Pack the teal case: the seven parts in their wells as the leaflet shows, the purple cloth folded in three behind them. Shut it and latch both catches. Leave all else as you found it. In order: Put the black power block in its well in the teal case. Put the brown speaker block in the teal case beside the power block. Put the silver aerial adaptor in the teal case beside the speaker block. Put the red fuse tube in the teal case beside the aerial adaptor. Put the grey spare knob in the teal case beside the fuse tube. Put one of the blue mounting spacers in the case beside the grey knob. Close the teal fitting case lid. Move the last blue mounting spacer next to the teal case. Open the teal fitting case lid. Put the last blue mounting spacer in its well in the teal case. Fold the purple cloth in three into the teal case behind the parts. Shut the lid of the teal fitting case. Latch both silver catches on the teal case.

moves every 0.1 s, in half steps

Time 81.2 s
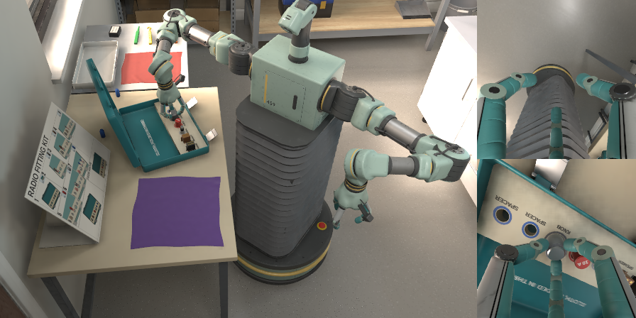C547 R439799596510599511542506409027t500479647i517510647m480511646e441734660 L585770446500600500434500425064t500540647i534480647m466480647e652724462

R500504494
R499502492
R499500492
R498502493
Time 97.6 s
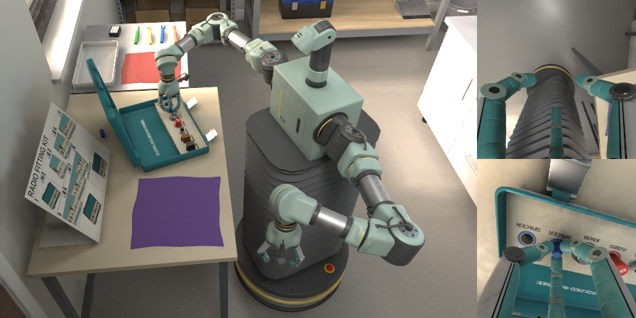C547 R434802608498600501517501402013t500487646i512507647m487508646e485736658 L535770414500600500406500465064t500540647i534480647m466480647e602724396

Rt500501500i499499500m501499500
Rt500499500i501500500m499500500
Rt500498500i502501500m498501500
Rt500496499i503502499m497502500
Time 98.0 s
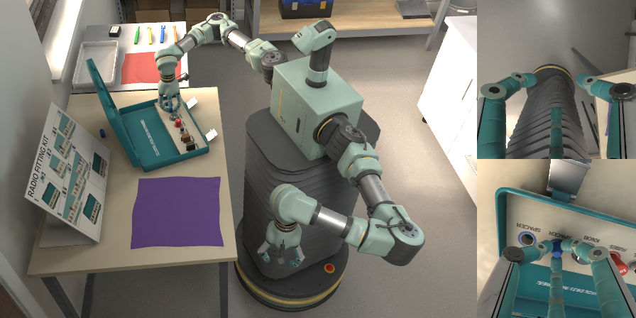C547 R434802608498600501517501402017t500485647i514508647m485509646e485736658 L535770414500600500406500465064t500540647i534480647m466480647e602724396

Rt500493499i505503499m494503500
Rt500485500i512507500m487507500
Rt500479500i518510500m482511500
Rt500479500i519511500m482511500
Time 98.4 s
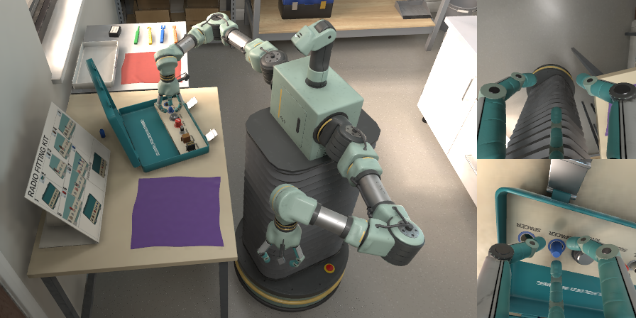C547 R434802608498600501517501402044t500470647i525514647m473515646e485736658 L535770414500600500406500465064t500540647i534480647m466480647e602724396

Rm489507500
hold
hold
R503490500
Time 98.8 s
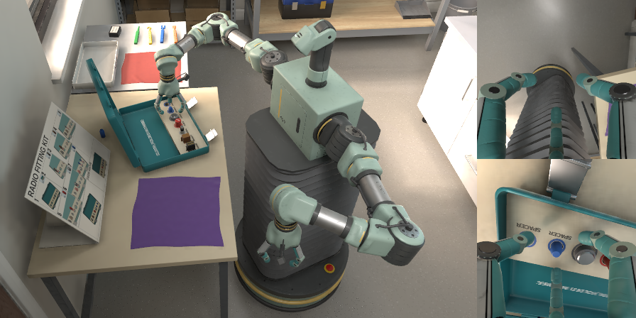C547 R434802608498600501517501402071t500457646i538522647m463522646e485736658 L535770414500600500406500465064t500540647i534480647m466480647e602724396

R503472500
R501446496500498503500
R498416485500494503500
R491394465500486506500
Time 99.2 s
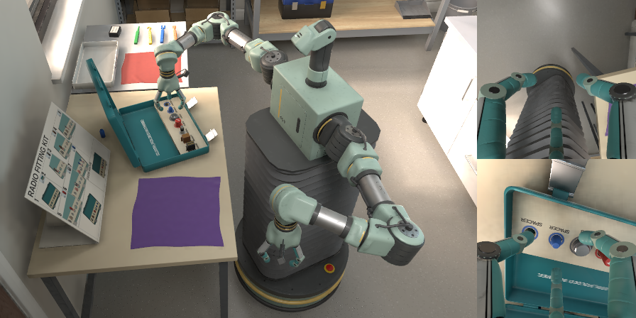C547 R434795607497600501518502402071t500456646i538522647m463522646e485735658 L535770414500600500406500465064t500540647i534480647m466480647e602724396

R482384442501476508500
R475382422501468514500
R473384412502464515500
R472384408502462515500
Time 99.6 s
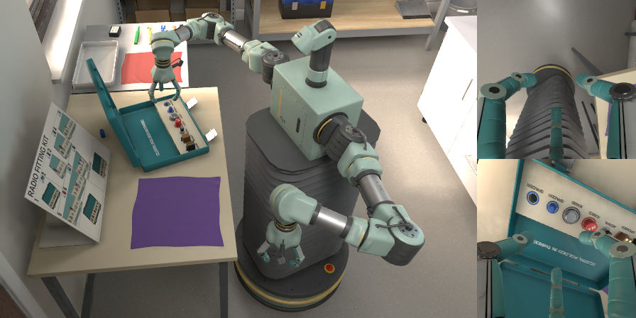C547 R430776596490600500534504406071t500456646i538522647m463522646e477732651 L535770414500600500406500465064t500540647i534480647m466480647e602724396

R470384410504462517500
R465384413501464520500
R457386416499464523500
R446390423496466526500
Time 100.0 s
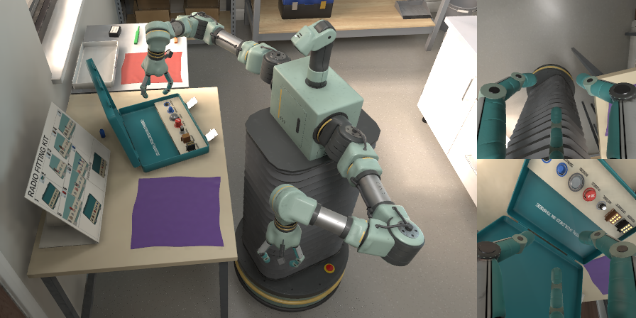C547 R423756581480598498553509416071t500456646i538522647m463522646e466725639 L535770414500600500406500465064t500540647i534480647m466480647e602724396

R432394429492466530500e468452445
R420398437488468535500
R410404442485470538500
R403416446486472541500
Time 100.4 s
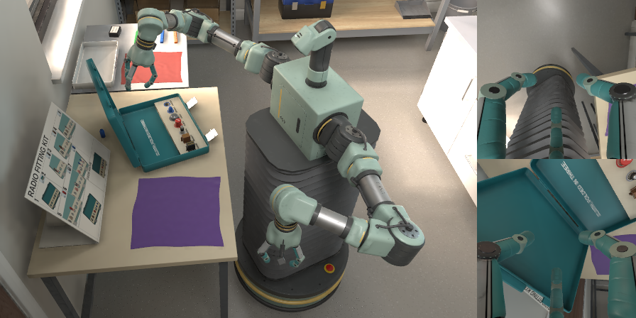C547 R412741570466593489565515425071t500456646i538522647m463522646e461718631 L535770414500600500406500465064t500540647i534480647m466480647e602724396

R398442452487474542500
R403470462492476539500
R419498474496480531500
R444510485500486521500
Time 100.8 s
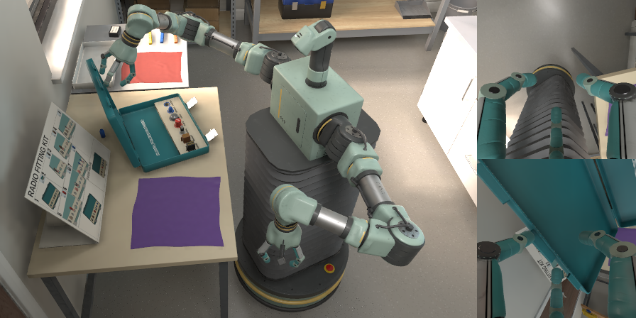C547 R393732561447582476572528436071t500456646i538522647m463522646e458719625 L535770414500600500406500465064t500540647i534480647m466480647e602724396

R470510495
hold
hold
R501500501499500501500
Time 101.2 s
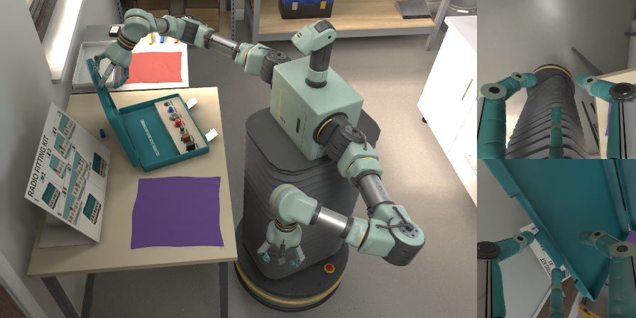C547 R389733560444579475572531438071t500456646i538522647m462522646e457721625 L535770414500600500406500465064t500540647i534480647m466480647e602724396

hold
hold
Rt500500501
Rt500492501i506503500m493504500
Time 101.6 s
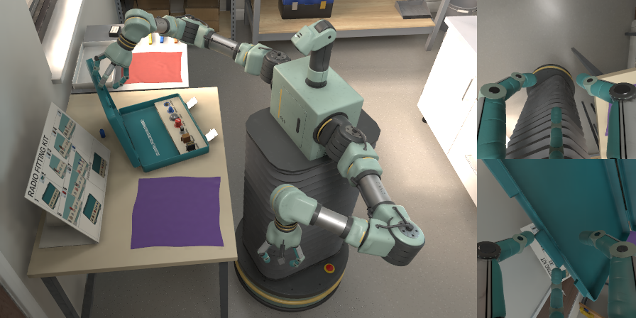C547 R389733560444579474572531438072t500456646i538522647m462522646e458721625 L535770414500600500406500465064t500540647i534480647m466480647e602724396

Rt500481500i513508500m484509500
Rt500471498i519511500m479512500
Rt500478499i520512500m480511500
Rm488507500
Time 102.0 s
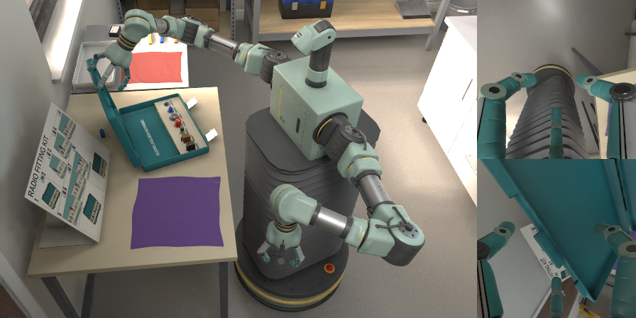C547 R389733560444579474572531438124t500428646i559534647m440535647e458721625 L535770414500600500406500465064t500540647i534480647m466480647e602724396

hold
hold
Rt500501501
hold
Rt500501500
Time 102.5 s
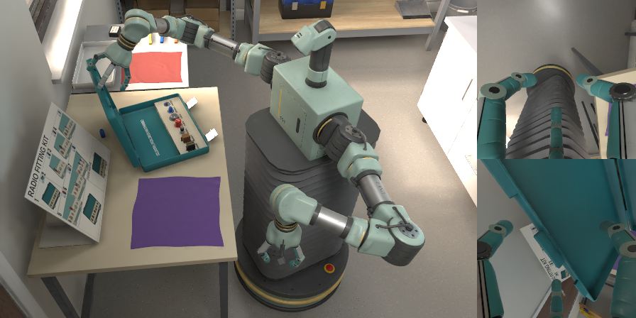C547 R389733560444579474572531438130t500427647i563536647m437537647e458721625 L535770414500600500406500465064t500540647i534480647m466480647e602724396

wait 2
R493508496
R481520491
R474532487
R472538489501500499500
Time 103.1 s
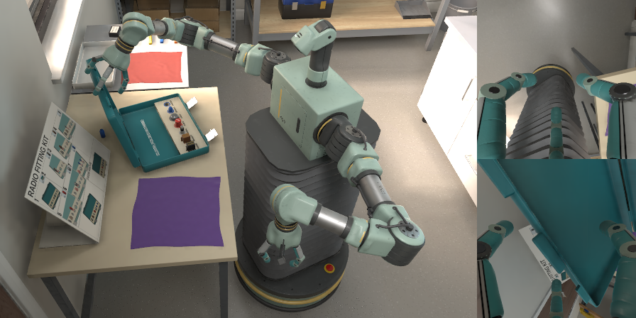C547 R386736559444579474572531438130t500427647i563537647m437537647e457723623 L535770414500600500406500465064t500540647i534480647m466480647e602724396

R483544493501500496500
R499544499504500493500
R532522515506500487500
R566494531509500481500
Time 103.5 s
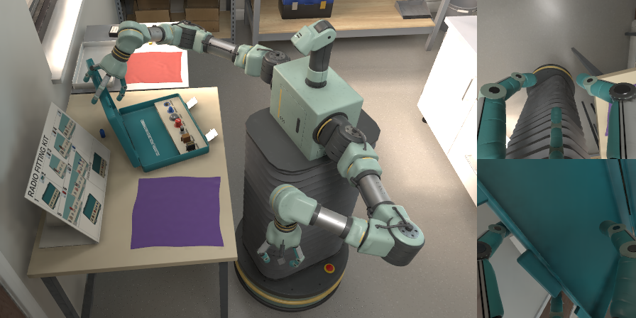C547 R385744558447582476573529439130t500427647i563537647m437537647e456725622 L535770414500600500406500465064t500540647i534480647m466480647e602724396

R592472544510500477500
R604472549511500475500
R599478548510500477500
R589484544510500480500
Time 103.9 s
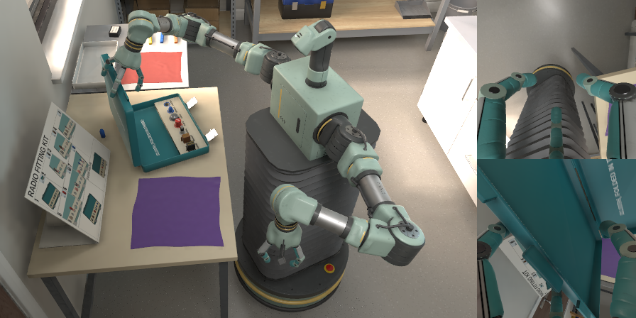C547 R401740566458589481577523440130t500427646i563537647m437537647e460720629 L535770414500600500406500465064t500540647i534480647m466480647e602724396

R575492536507500483500
R563500529508500485500
R557512526505500488500
R561522527505500488500
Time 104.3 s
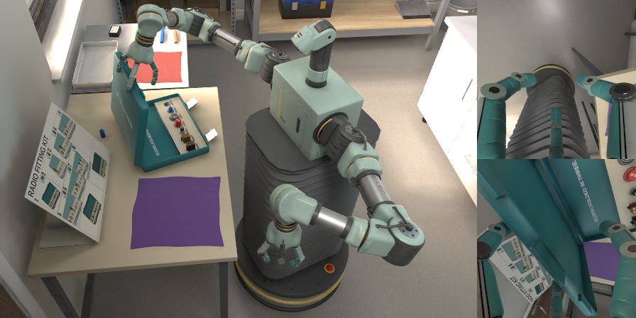C547 R412739571466593484578519441130t500427646i563537647m437537647e463718634 L535770414500600500406500465064t500540647i534480647m466480647e602724396

R573542535504500490500
R585560540504498493500
R590576540502494494500
R586584533501486496500
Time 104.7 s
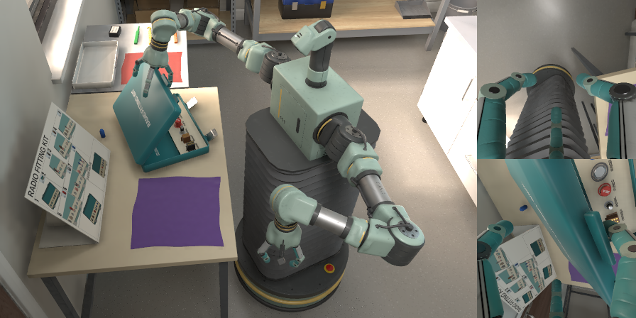C547 R426749577471595487580517442131t500427646i564537646m437537647e470723643 L535770414500600500406500465064t500540647i534480647m466480647e602724396

R579586525500480497500i499499500
R575590521501476499500
R566590516499474501500
R560592513497470503500
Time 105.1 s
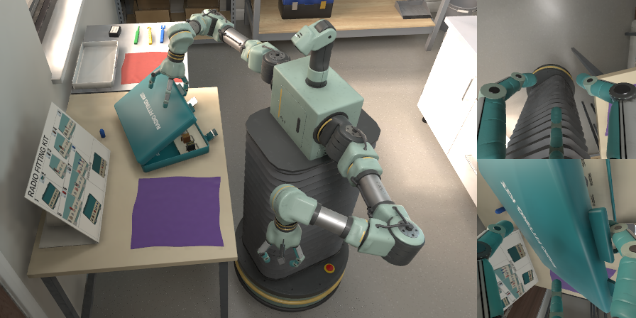C547 R439765581473595484587517453131t500427646i564537646m437537647e479730653 L535770414500600500406500465064t500540647i534480647m466480647e602724396

R553588509495470506500i498498501
R549584506495470506500
R541574505491470508500
R536562502489470509500
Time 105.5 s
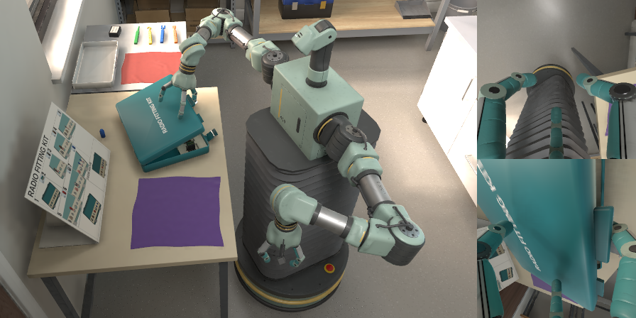C547 R447780582473593476593519468131t500427646i564537646m437537647e489732661 L535770414500600500406500465064t500540647i534480647m466480647e602724396

R530552502485472511500
R527546503487474512500
R521538503488478511500i498497501
R517532502491484508500
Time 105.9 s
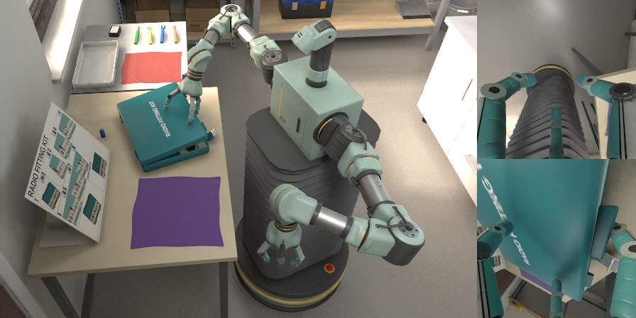C547 R452789582472589465595523481131t500427646i563537647m437537647e499731666 L535770414500600500406500465064t500540647i534480647m466480647e602724396

R511524502492488506500
R509520502493490505500
R507514501493492505500
R504510501495494503500
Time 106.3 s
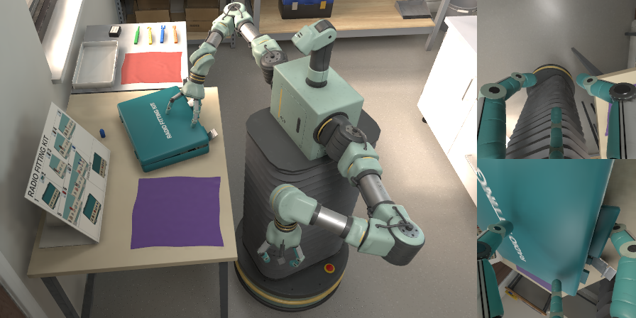C547 R453793582471586459596525486130t500427646i563536647m437537647e502730668 L535770414500600500406500465064t500540647i534480647m466480647e602724396

R504508501496496502500i499498500
R504508501497496503500
R504506501497496503500
R504506501497496503500
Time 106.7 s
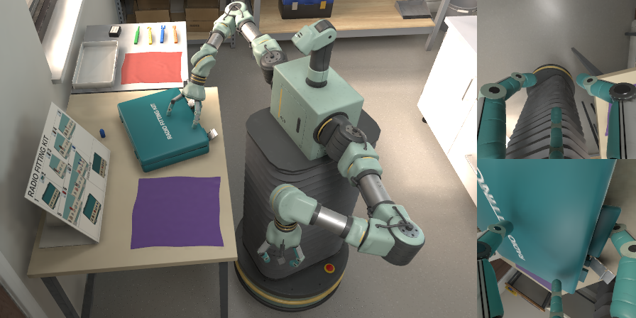C547 R454795582471585456596527488130t500427646i563536647m437537647e504730668 L535770414500600500406500465064t500540647i534480647m466480647e602724396

R504504501497496503500e504510504
R504504501499496501500e503506500
R509502505499496501500i500498501e507504501
R516502509
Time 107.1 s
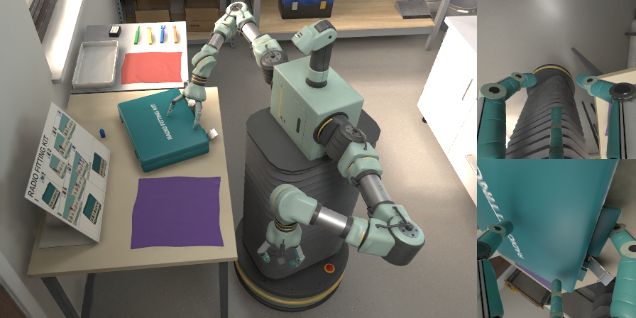C547 R454796582471584454596528489130t500427646i563536647m437537647e505730669 L535770414500600500406500465064t500540647i534480647m466480647e602724396

R525500511
R529498512i500501500
R525498508
Ri500502499
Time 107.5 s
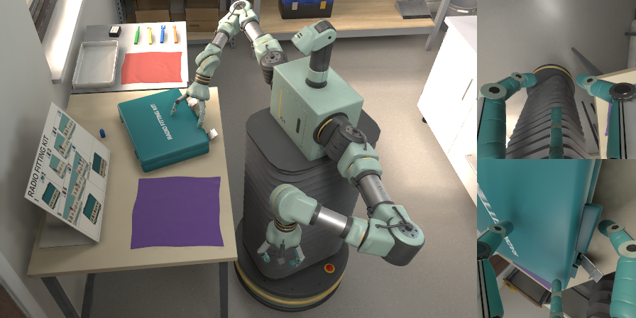C547 R458796584471584454596528490130t500427646i563535647m437537647e509729670 L535770414500600500406500465064t500540647i534480647m466480647e602724396

hold
hold
R501498501
hold
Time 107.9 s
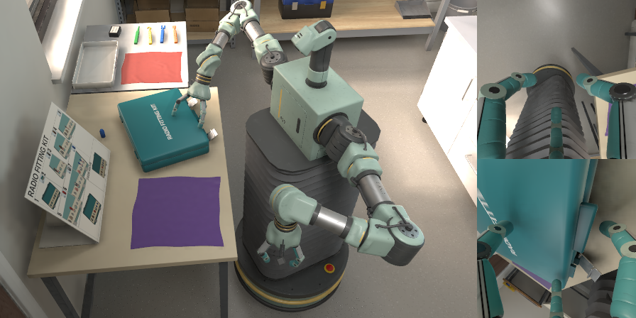C547 R459796584471584454596527490130t500427646i563536646m437537647e509729670 L535770414500600500406500465064t500540647i534480647m466480647e601724396

R503486503t500509500i492495500m507496500
R504464504t500512500i489494500m510494500
R486440504498508490500t500511500i489494500m510494500
R453420501494518473500t500506500i489494500m510494500
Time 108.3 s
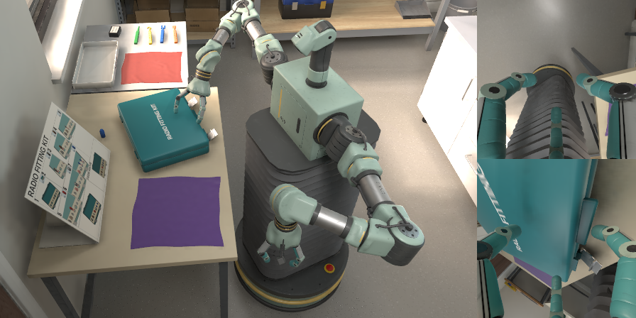C547 R458790585472585454596525488106t500439647i552530646m447531647e511728671 L535770414500600500406500465064t500540647i534480647m466480647e601724396

R411418498493530454500t500504500i489493500m510494500
R376430495491538438500t500504500i501500500m510494500
R356446490491546431500t500506500i505502500m510494500
R346460487497552434500t500508500m510494500e344528405
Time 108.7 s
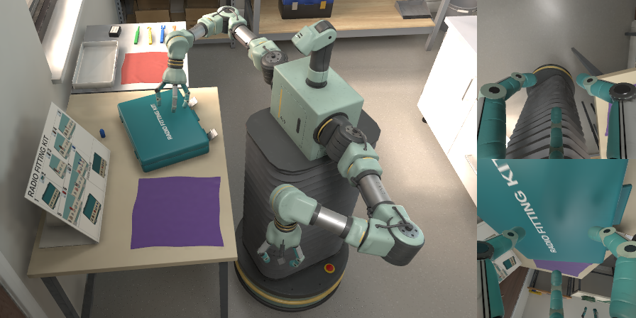C547 R437779584492588454593490465091t500445647i550529647m459524647e494732663 L534770414500600500406500465064t500540647i534480647m466480647e601724396

R343474481509558444500t500509500m510494500e350518389 Le500498500
R341486477520562459500t500509500m510494500
R342502473530568475500t500511500m505497500
R345512470536572492500t500512500m505497500
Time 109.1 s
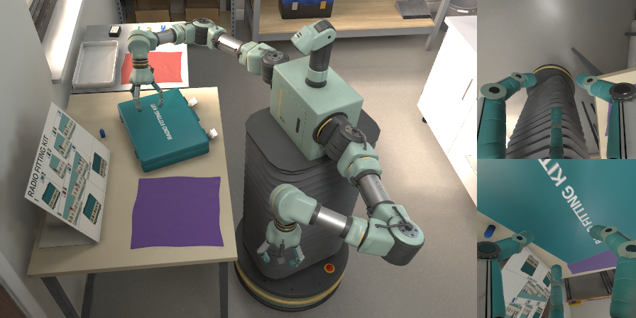C547 R411777580500593464570474433077t500457647i551529646m468518647e470734644 L535770414500600500406500465064t500540647i534480647m466480647e602724396

R346522468540574506500t500504500i498499500m502499499
R346528468541574517500t500502499i491495500m508496498
R351534470537572522500t500503500i497499500m501500500
R359540472534568525500t500505500i493496500
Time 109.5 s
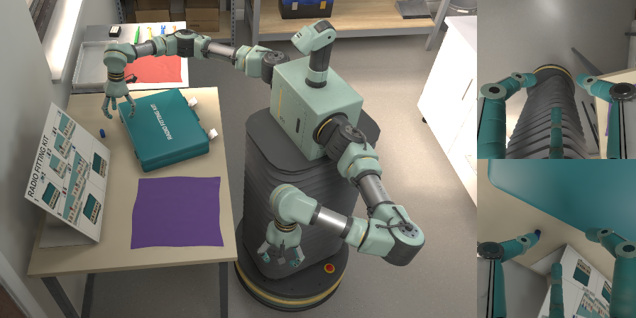C547 R384783575484598488536495407066t500463646i546527646m473516646e455733621 L535770414500600500406500465064t500540647i534480647m466480647e602724396

R383548479527554524500i489494500
R421554489518534519500
R460550500509518511500i490494500
R486532507t500501500i499499500m502499500
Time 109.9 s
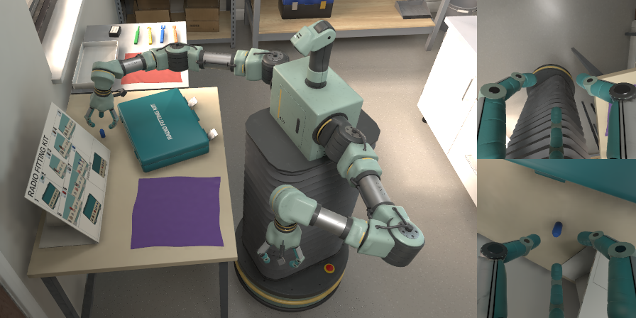C547 R371791572476597502517506402057t500466646i535520647m471517647e449736604 L535770413500600500406500465064t500540647i534480647m466480647e602724396

R496512507502502504500t500507499i494496499m508495498
Rt500500501i496497500m499500500
Rt500498500i496498500
Ri497499501
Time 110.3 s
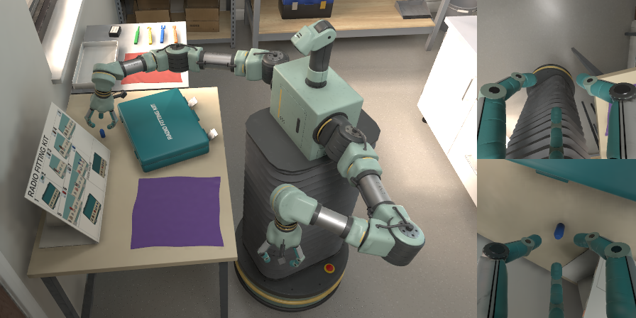C547 R371792573474597502517507402052t500467647i531518646m472516646e449737603 L535770414500600500406500465064t500540647i534480647m466480647e602724396

R501508501t500505500i496498500m504498500
R499528501t500505500i496498500m504498500
R497550503t500505500i495497500m504498500
R495560503t500505500i496497500m504498500
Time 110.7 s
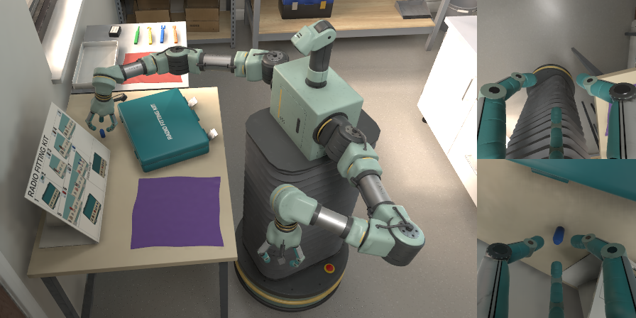C547 R370798573474597502517507402043t500472646i526515647m475514646e449739603 L535770414500600500406500465064t500540647i534480647m466480647e602724396

R495554503t500505500i496497500m504498500
R497532503t500505500i495497500m504497500
Rt500505500m504497500
Rt500505500i495498500m504497500
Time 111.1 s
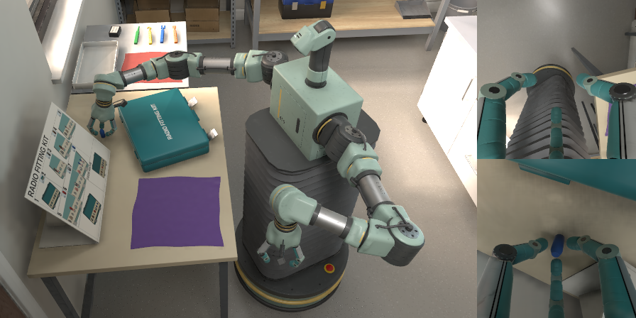C547 R369804573474597502517507402031t500478647i522512647m480511647e449743601 L535770414500600500406500465064t500540647i534480647m466480647e602724396

Rt500505500i495498500m504498500
Rt500505500i495497500m504498500
Rt500505500i495497500m504498500
Rt500505500i495497500m504498500
